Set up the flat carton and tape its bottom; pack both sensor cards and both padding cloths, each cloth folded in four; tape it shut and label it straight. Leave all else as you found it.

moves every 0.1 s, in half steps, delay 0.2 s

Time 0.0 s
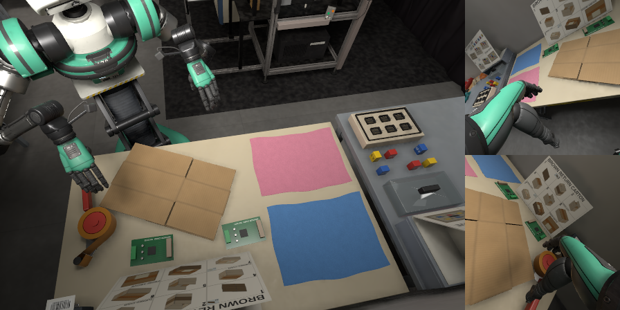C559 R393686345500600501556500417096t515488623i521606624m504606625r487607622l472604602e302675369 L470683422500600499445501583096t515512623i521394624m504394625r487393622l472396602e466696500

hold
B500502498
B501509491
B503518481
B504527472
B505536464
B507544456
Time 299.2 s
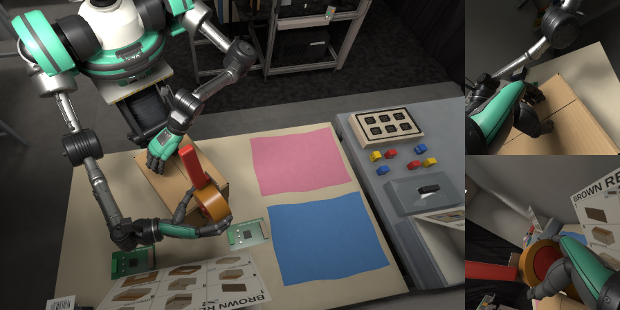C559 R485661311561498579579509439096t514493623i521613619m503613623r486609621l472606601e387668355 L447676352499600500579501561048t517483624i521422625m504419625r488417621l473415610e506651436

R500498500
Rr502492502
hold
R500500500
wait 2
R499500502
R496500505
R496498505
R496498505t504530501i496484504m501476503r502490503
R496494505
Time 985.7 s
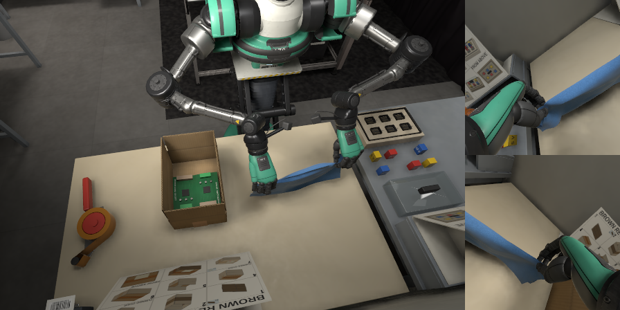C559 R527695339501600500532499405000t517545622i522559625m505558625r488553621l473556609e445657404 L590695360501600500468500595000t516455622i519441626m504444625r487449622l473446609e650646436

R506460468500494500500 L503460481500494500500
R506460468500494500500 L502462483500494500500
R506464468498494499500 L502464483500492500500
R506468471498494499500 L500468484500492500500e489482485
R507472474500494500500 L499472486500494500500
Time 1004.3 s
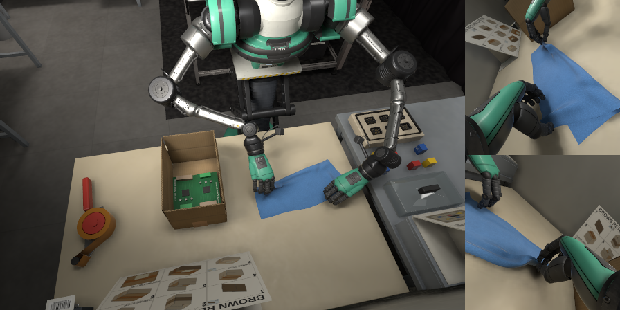C559 R531719347508596474529473408000t517545622i522560625m505558625r488553621l473556609e440670415 L594723344499600500592501540053t515487625i521420625m504419625r487419622l472417610e641656429

L500504500
L500510500
L499512502
L499512502
hold
Li499499500
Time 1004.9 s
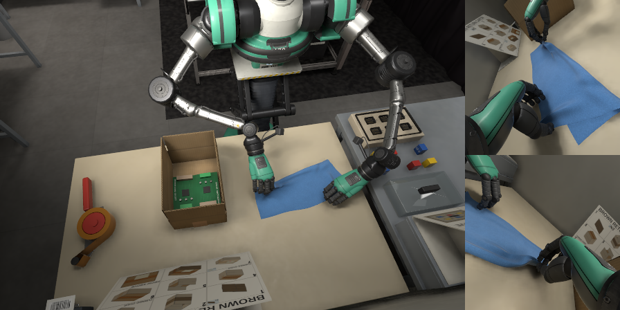C559 R531719347508596474529473408000t517545622i522560625m505558625r488553621l473556609e440670415 L594724344499600499592501540053t515487624i521420625m504419625r487419622l472417610e640656429

R501500498 L502508501
hold
Li500499500m500499501
L502506501t501500500
hold
Lt501499500r500502500l500502500
Lt500493500i500503500m500502500r500506500l500506500
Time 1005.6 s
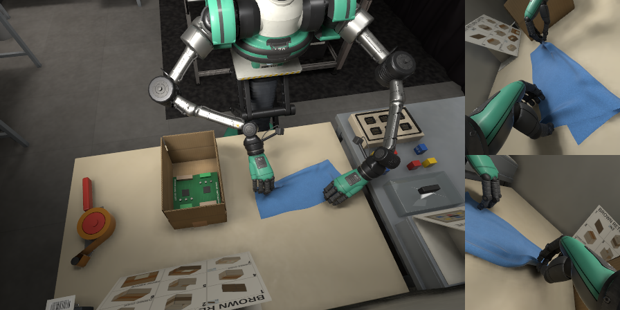C559 R531719347508596474529473408000t517545622i522560625m505558625r488553621l473556609e440670415 L594724344499600499592501540054t515487624i521419625m504419625r487419622l472417610e640656429

Lt501486499i500507500m500503500
Lt501482497i500510499m500505499
Li500509499m500506499r500504500l500503500
Lt500494499m500505500r500505500l500505500
Lt500500501i500503500r500505500l500505500
Lt499504502i500500501r500502500l500502500
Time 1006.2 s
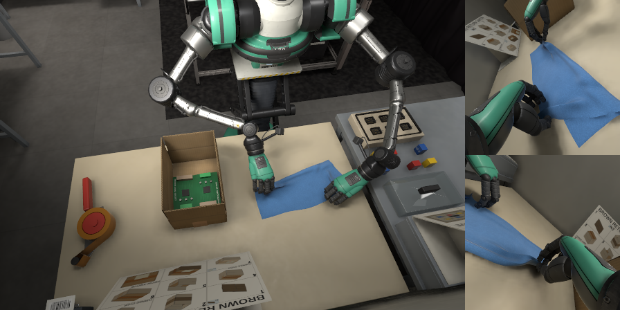C559 R531719347508596474529473408000t517545622i522560625m505558625r488553621l473556609e440670415 L594724344499600499592501540030t516471622i521427625m504424624r488425622l472423609e640656429

L502506501t499509502i500496501m500498501r500497500l500497500
Lt499511501i500494501m500497501r500494500l500494500
Lt500510501m500497501
Lt500509500i500494500m500497500r500497500
Lm500497500
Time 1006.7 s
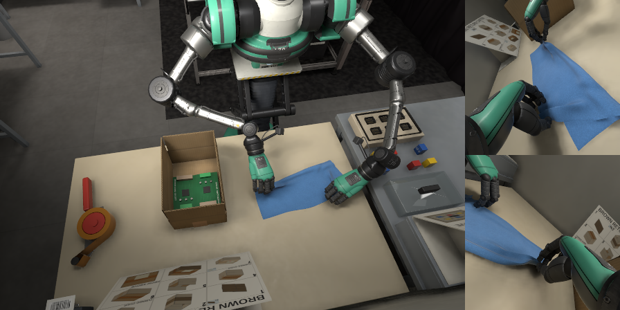C559 R531719347508596474529473408000t517545622i522560625m505558625r488553621l473556609e440670415 L594724344499600499592501540035t515477624i521428625m504426625r488426622l473424610e640656429

Lt500505500i501496500
L499506502t501501501m500498501r500502500l500501500
Lt501491499i500503500m500501500r500505500l500505500
Lt502481497i500509499m500504500r500505500
Lt503471493i499515498m500507499
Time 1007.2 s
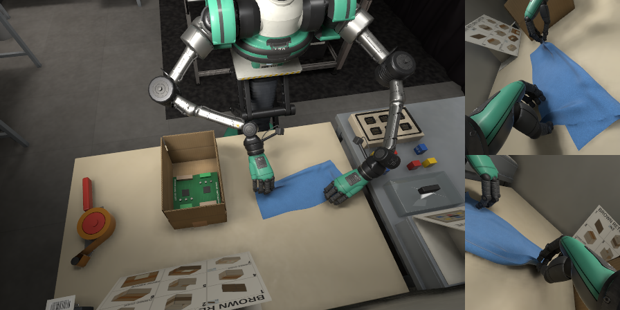C559 R531719347508596474529473408000t517545622i522560625m505558625r488553621l473556609e440670415 L594724344499600499592501540047t514485624i521423625m504424625r488424622l473422609e640656429

Lt502476494i499514498m500508499r500503500l500503500
Lt501489498i500508499r500505500l500505500
Lt499502502i500503500m500504500r500507500l500507500
L502506501t499507503i500501501m500502501r500507500l500507500
Lt499508503i500499501
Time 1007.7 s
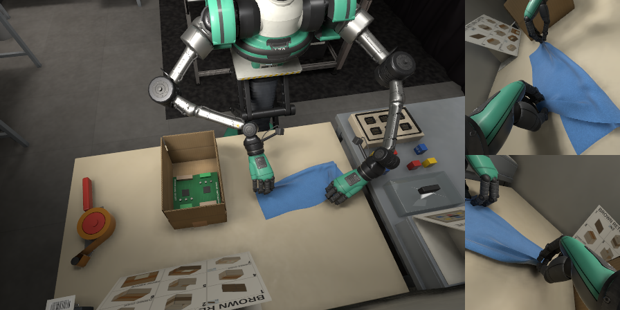C559 R531719347508596474529473408000t517545622i522560625m505558625r488553621l473556609e440670415 L594725344499600499592501540007t517456619i521437623m504433623r488432622l473430610e640657429

Lt499507502r500503500l500503500
Lt499505502r500502500
Lt499506502i500497501m500499501r500499500l500499500
Lt500509502i500493501m500496501r500493500l500493500
Lt500512501i500491501m500494501r500490500l500491500
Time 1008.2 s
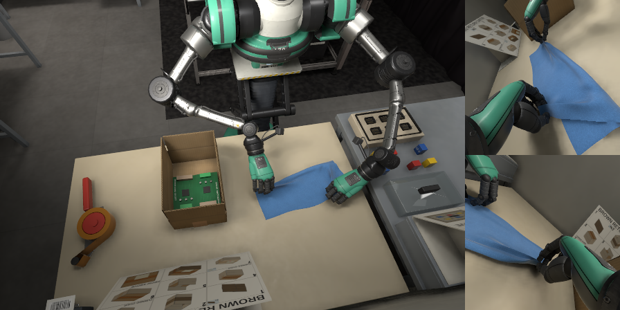C559 R531719347508596474529473408000t517545622i522560625m505558625r488553621l473556609e440670415 L594724344499600499592501540015t515466623i521438624m504435624r488438622l473436610e640657429

Lt500512501i501491501m500494501l500492500
Lt500511501i501493501m500494501
Lt500508501i501494501r500498500
L500508503t500506501m500496501
Lt500502500i500498500m500498500r500502500l500501500
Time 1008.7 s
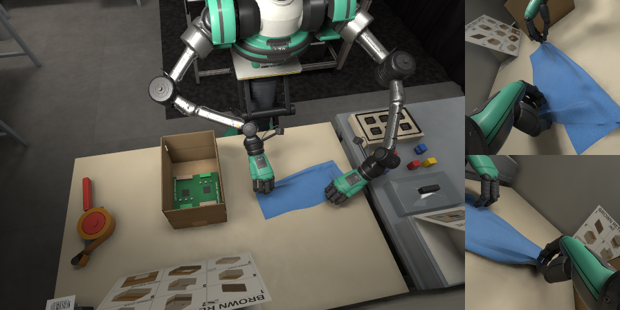C559 R531719347508596474529473408000t517545622i522560625m505558625r488553621l473556609e440670415 L594724344499600499592501540034t515477624i521429625m504429625r487428622l473426610e640656429

L502506501t500492499i500503500m500501500r500506500l500505500
Lt501483497i499508499m500504499r500505500
Lt502474493i499514497m500507498
Lt503473491i499515496m500509498r500502500l500502500
L500506503t502485495r500503500l500503500
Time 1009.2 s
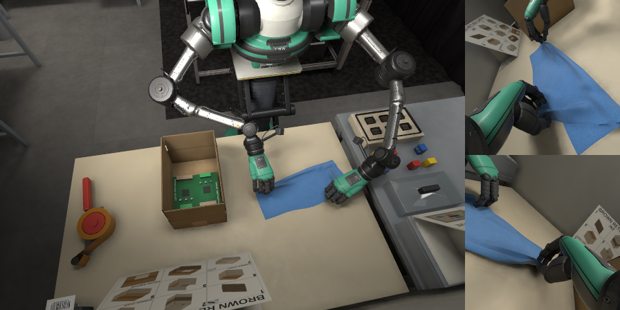C559 R531719347508596474529473408000t517545622i522560625m505558625r488553621l473556609e440670415 L594724344499600499592501540023t515469623i521432625m504430624r488433622l473430610e640656429

Lt500498500i500504499m500503500r500504500l500504500
Lt499505502i500502500m500501501r500504500l500505500
L500506500t499508503i500500501m500500501r500503500
Lt499509503i500499501m500499501r500502500
Lt500507503r500502500l500501500
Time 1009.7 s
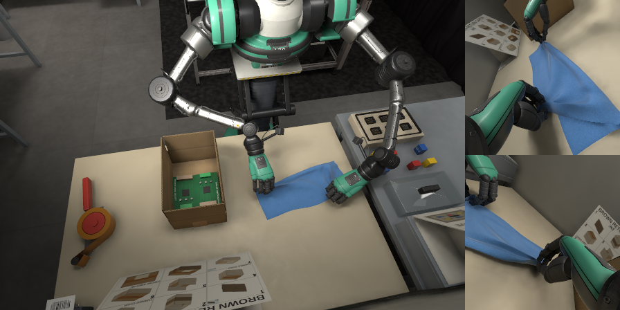C559 R531719347508596474529473408000t517545622i522560625m505558625r488553621l473556609e440670415 L594725344499600499592501540004t516457619i520439623m504437623r488437622l473436610e640657429

Lt500506502i500497501
L502508501t500504502m500498502
Lt500504501i500496501m500497501r500498500l500499500
Lt500507502i501495502m500496502r500495500l500495500
L502506501t499508502i501494502r500493500l500493500
Lt499508501m500496501
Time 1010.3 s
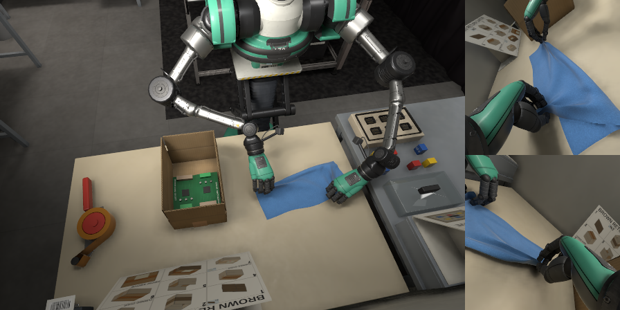C559 R531719347508596474529473408000t517545622i522560625m505558625r488553621l473556609e440670415 L594725344499600499592501540013t516466623i520438624m504437624r488438622l473436610e640657429

Lt499507501i500494501m500496501
Lt500507501i500494501
Li500494501m499497501
Lt500501500i500497501r500502500l500502500
Lt500499500m500499501
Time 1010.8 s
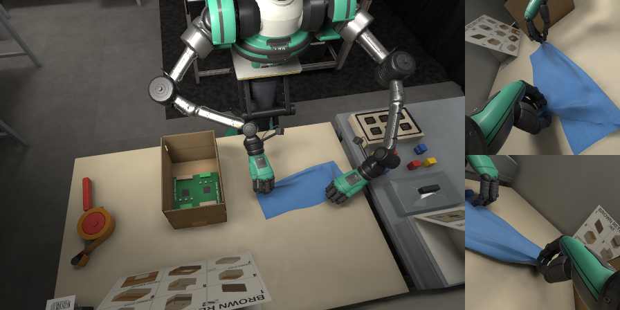C559 R531719347508596474529473408000t517545622i522560625m505558625r488553621l473556609e440670415 L594724344499600499592501540025t515473624i521434625m504433625r487432622l473430610e640657429

L502506501t501492499i500503500m500501500r500505500l500505500
Lt502482495i500508498m500504499
Lt503472490i499514496m500508498
Li499512496r500502500l500503500
Lt501491496i500506498r500502500
L502506501t500498500i500504499r500503500l500503500
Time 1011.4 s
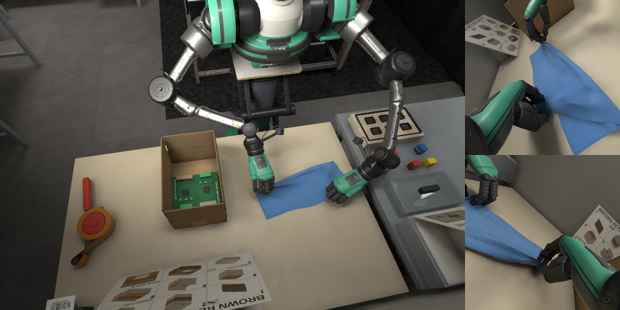C559 R531719347508596474529473408000t517545622i522560625m505558625r488553621l473556609e440670415 L594724344499600500592501540004t517458620i521440624m504437624r488437622l473435610e640657429

Lt500502502i500503500m500499501
Lt499505502i500502500m500498501r500502500l500502500
Lt500505502i500501500
Lt500505502i500500501m500498501r500499500l499500500
Lt500507502i500498501r500497500l499497500
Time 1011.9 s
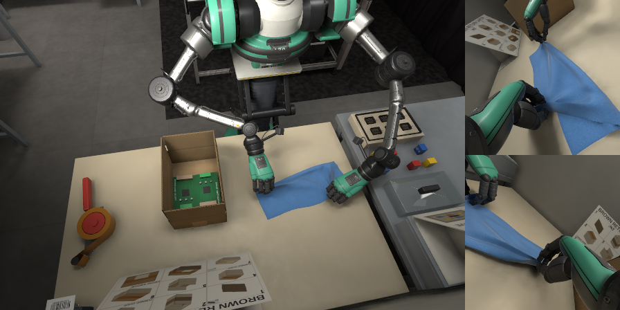C559 R531719347508596474529473408000t517545622i522560625m505558625r488553621l473556609e440670415 L594724344499600499592501540003t516457621i521440624m504440624r488441622l473439610e640657429

Lt499509502i500497501m500498501r500496500l500495500
L502508501m500498501
Li501496501m500497501r500498500
Lt500504501
L500500500500500500500t500504501i501496502m500497502
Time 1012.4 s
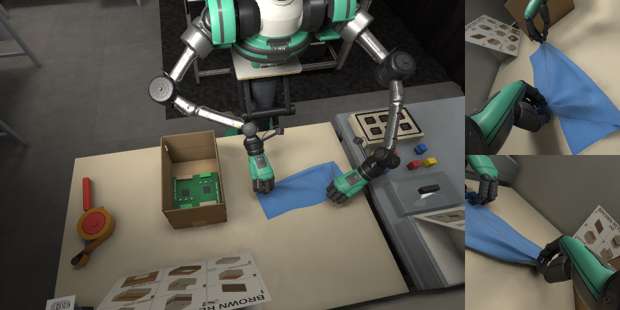C559 R531719347508596474529473408000t517545622i522560625m505558625r488553621l473556609e440670415 L594724344499600499592501540013t515466624i520440624m504439624r488437622l473435610e640657429

Lt500504501i500496502
hold
L499502502501500498500t500499500
Lt500494500i500506500m500505500r500505500l500506500
Li500507500m500506500
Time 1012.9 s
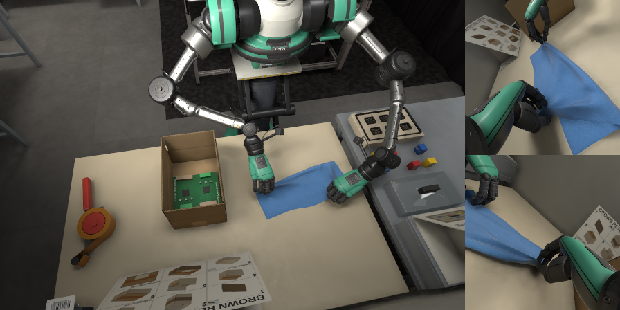C559 R531719347508596474529473408000t517545622i522560625m505558625r488553621l473556609e440670415 L594724344499600499591501540019t515471625i521437626m504437626r488436622l473434610e641657429

Lt500494500i500508499m500506499r500505500l500506500
L502504501t500495500i500508499m500506499r500506500l500506499
Lt500495500i500507500m500506500r500505500l500506500
Lt500495499i500506499r500506500l500506500
Lt500493499i500507498m500505500r500506500l500505500
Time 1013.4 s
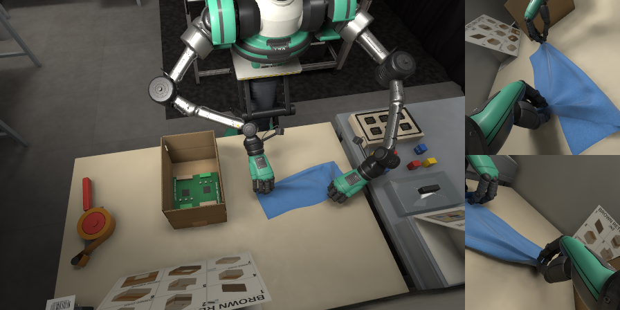C559 R531719347508596474529473408000t517545622i522560625m505558625r488553621l473556609e440670415 L594724344499600500592501540005t515464625i521444626m504444625r487443622l473442609e640656429

Lt500492499i500507498m500506499r500506500l500506500
Lt500497499i500502499m500506499r500505500
Lt502481493i498510496m500505497
Lt504466485i497518492m501509495
Lt506456475i497524488m501511493
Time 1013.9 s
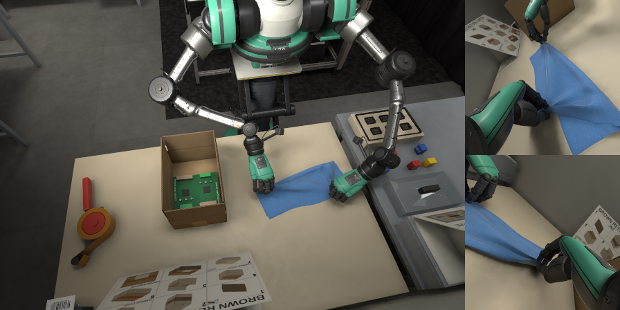C559 R531719347508596474529473408000t517545622i522560625m505558625r488553621l473556609e440670415 L594724344499600500591501540000t515464626i522448626m504449626r487452622l472451610e640656429

Lt506457476
hold
hold
Li496525488
hold
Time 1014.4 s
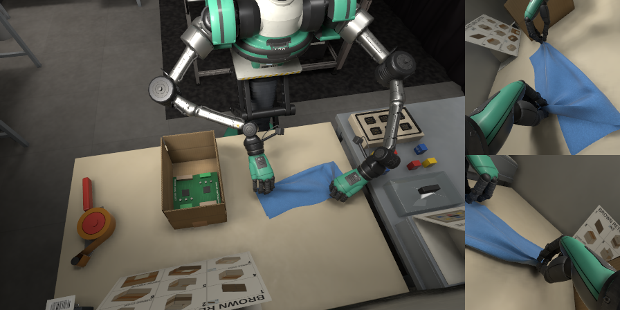C559 R531719347508596474529473408000t517545622i522560625m505558625r488553621l473556609e440670415 L594724345499600500591501540000t513459624i522447626m502451625r487453622l473451610e640656429

hold
Lm503511495
hold
Li496526487m503511494
Lt507459476
hold
Lm499512493
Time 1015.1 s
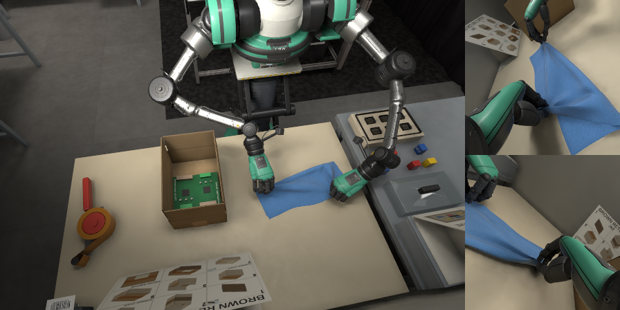C559 R531719347508596474529473408000t517545622i522560625m505558625r488553621l473556609e440670415 L594724344499600500591501540000t514459624i522448626m505450626r487453622l473451610e640656429

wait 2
Lt507459477
hold
L500498500
L499490502
L497478503
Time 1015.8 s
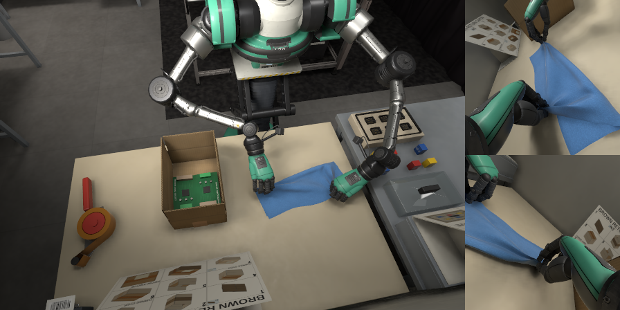C559 R531719347508596474529473408000t517545622i522560625m505558625r488553621l473556609e440670415 L594724344499600500591501540000t513458624i522447626m502450625r487453622l473451610e640656429

L496466505
L493460508
L491460511
L491462513
L491462516
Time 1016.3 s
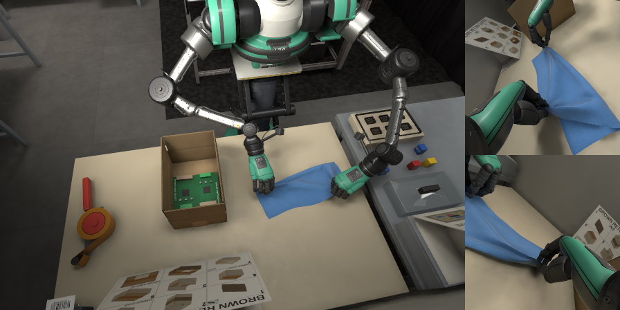C559 R531719347508596474529473408000t517545622i522560625m505558625r488553621l473556609e440670415 L593718345499600500592501540000t513458625i522447626m502450625r487453622l473451610e643654430

L491464519
L490466521
L487468524e516480512
L488470526
L488472529
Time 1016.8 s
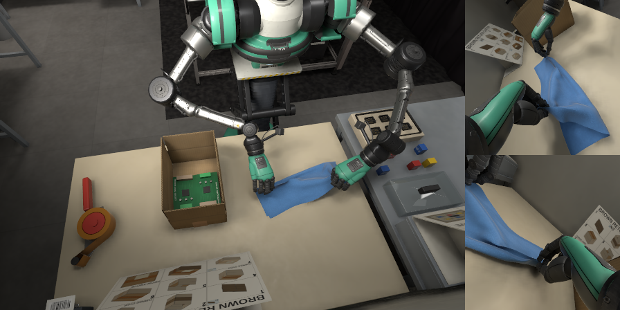C559 R531719347508596474529473408000t517545622i522560625m505558625r488553621l473556609e440670415 L591708350500600500592501540000t513458625i522447626m502450625r487453622l473451610e647650433

L487474531
L487478531
L484482531500496500500
L482484532500492500500
L483486535502490501500
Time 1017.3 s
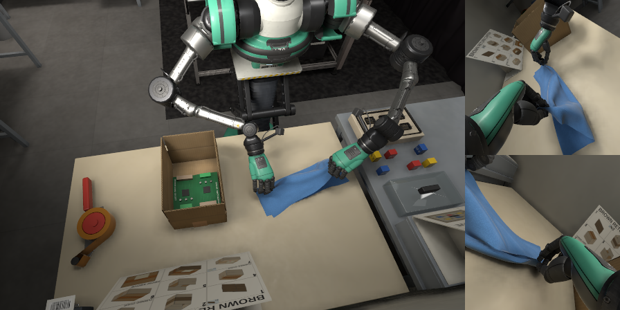C559 R531719347508596474529473408000t517545622i522560625m505558625r488553621l473556609e440670415 L587702357500600500592500540000t513458625i522447626m502450625r487453622l473451610e651646437

L483490538502490501500
L484492539500490500500
L484496539501492498500
L486500538e513490519
L487508539e510492516
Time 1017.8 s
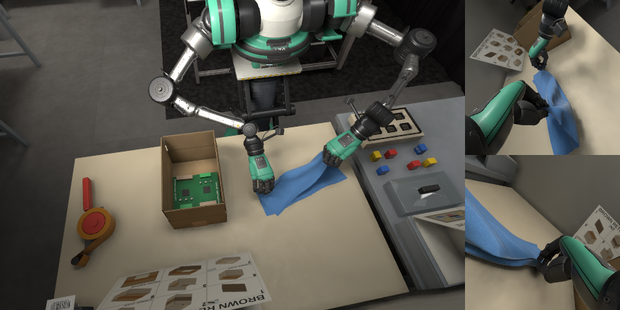C559 R531719347508596474529473408000t517545622i522560625m505558625r488553621l473556609e440670415 L583699367500600500588500548000t513458625i522447626m502450625r487453622l473451610e656644443

L488512538
L492516533
L495520524
L497520516
L499518510
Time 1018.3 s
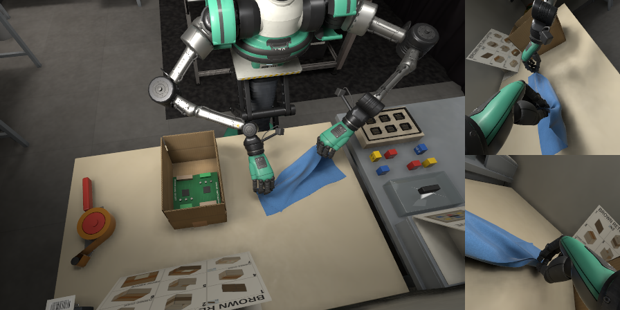C559 R531719347508596474529473408000t517545622i522560625m505558625r488553621l473556609e440670415 L580701376500600500587500549000t513458625i522447626m502450625r487453622l473451610e658643448

L500512506
hold
L500500500
hold
hold
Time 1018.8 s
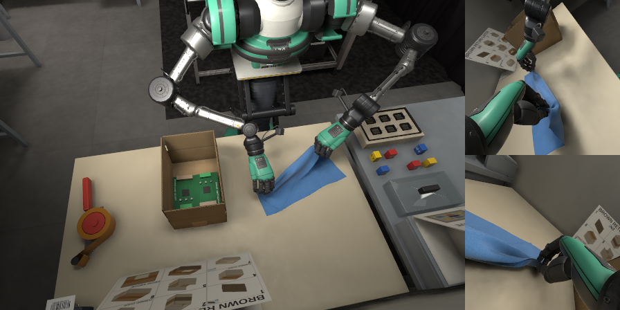C559 R531719347508596474529473408000t517545622i522559625m505558625r488553621l473556609e440670415 L580705379500600500587500549000t513458625i522447626m502450625r487453622l473451610e659645449

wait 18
L504500493
L509500484
L514500475499500502500
L518502470
L519502469
L518504470498500499500
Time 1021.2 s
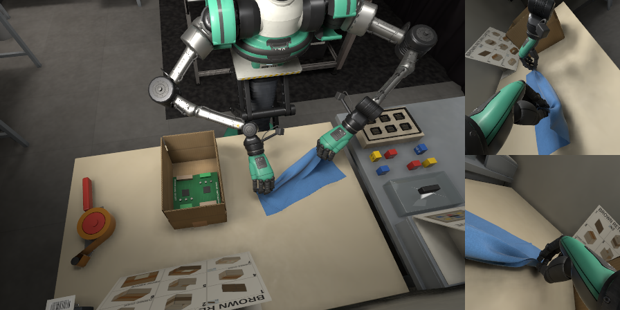C559 R531719347508596474529473408000t517545622i522560625m505558625r488553621l473556609e440670415 L582705375500600500587500549000t513458625i522447626m502450625r487453622l473451610e658645448

L518508470
L518512470
L519516472
L518518473
L517522475
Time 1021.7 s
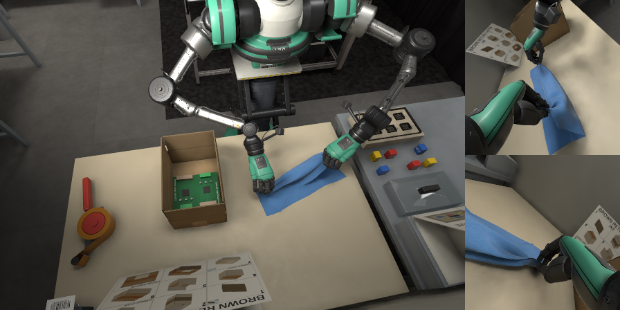C559 R531719347508596474529473408000t517545622i522560625m505558625r488553621l473556609e440670415 L587707367500600500587500549000t513458625i522447626m502450625r487453622l473451610e656646445

L514524478
L511528481e491506486
L511528481
L509526484
L508526488
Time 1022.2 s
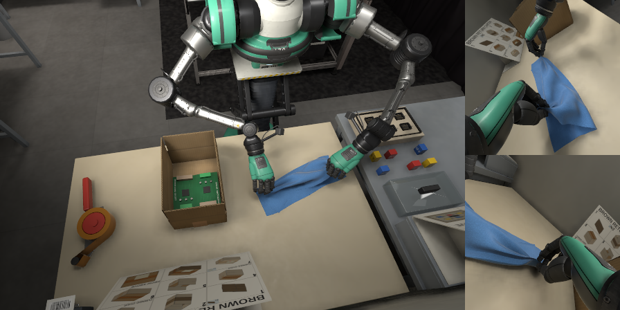C559 R531719347508596474529473408000t517545622i522560625m505558625r488553621l473556609e440670415 L590713361500600500587501549000t513458625i522447626m502450625r487453622l473451610e654649442

L505520494
L504514495
L501506498
hold
hold
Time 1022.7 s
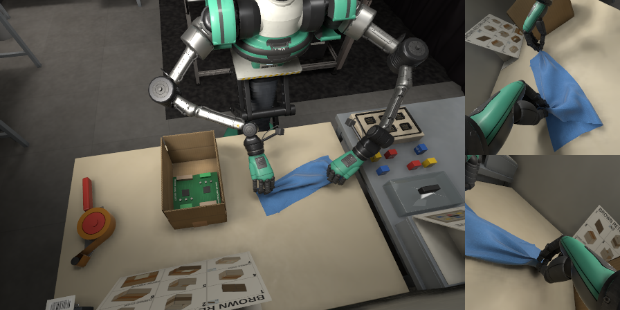C559 R531719347508596474529473408000t517545622i522560625m505558625r488553621l473556609e440670415 L592719358500600499587501549000t513458625i522447626m502450625r487453622l473451610e652651440

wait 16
L500498500
L499490502
L495478503
L491466508
L485460511
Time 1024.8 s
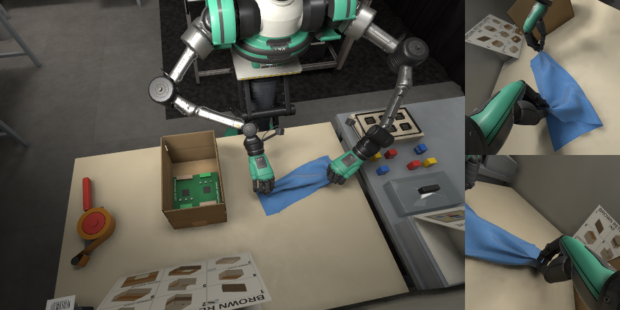C559 R531719347508596474529473408000t517545622i522560625m505558625r488553621l473556609e440670415 L592718358500600499587501549000t513458625i522447626m502450625r487453622l473451610e652651440

L485460514501500498500
L484462515
L483466520503502500500
L482468521502504501500
L479470524500506500500e508482507
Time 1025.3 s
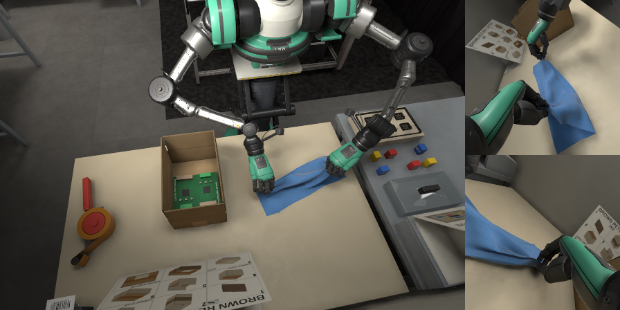C559 R531719347508596474529473408000t517545622i522560625m505558625r488553621l473556609e440670415 L588708362500600500587500549000t513458625i522447626m502450625r487453622l473451610e654648441

L478470528500506500500
L478472531500508500500
L477476533502508501500
L475480534502508501500
L475484534500508500500
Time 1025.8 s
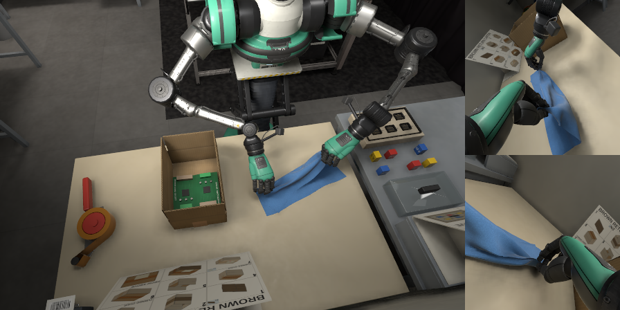C559 R531719347508596474529473408000t517545622i522560625m505558625r488553621l473556609e440670415 L583701369500600500590500544000t513458625i522447626m502450625r487453622l473451610e656644443

L475492534500510500500
L474500536502510501500
L474506539502512501500
L474508539500514500500
L476510537500514500500
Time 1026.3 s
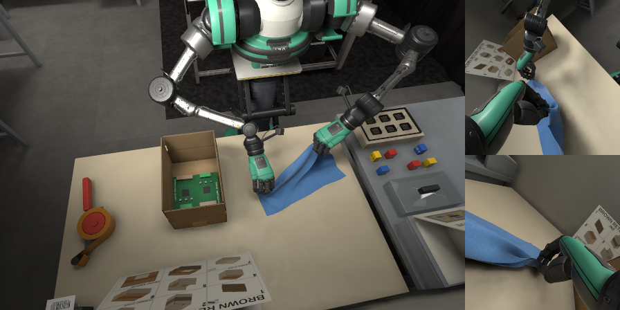C559 R531719347508596474529473408000t517545622i522560625m505558625r488553621l473556609e440670415 L576699378500600500593500537000t513458625i522447626m502450625r487453622l473451610e657644445

L476512537500512500500
L478514534500510500500e500498500
L481518531502508501500
L485522529
L485528529
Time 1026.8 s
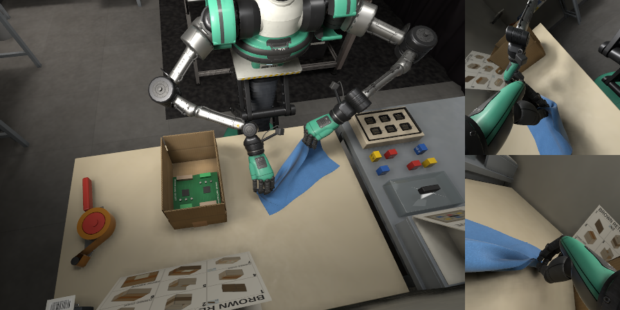C559 R531719347508596474529473408000t517545622i522559625m505558625r488553621l473556609e440670415 L571702387500600500596500527000t513458625i522447626m502450625r487453622l473451610e657645446

L486530525
L489528519
L493524515
L496518510
L498508506
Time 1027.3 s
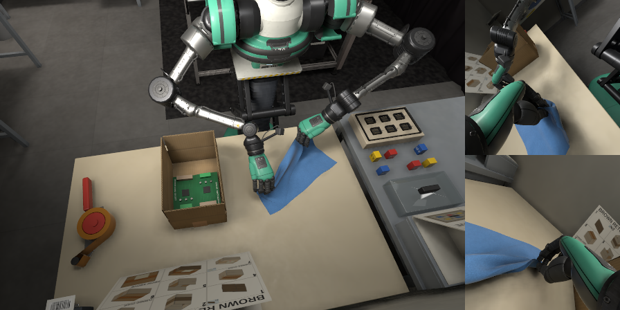C559 R531719347508596474529473408000t517545622i522559625m505558625r488553621l473556609e440670415 L567709394500600500597500526000t513458625i522447626m502450625r487453622l473451610e657647447

L499502502498500499500
hold
hold
hold
hold
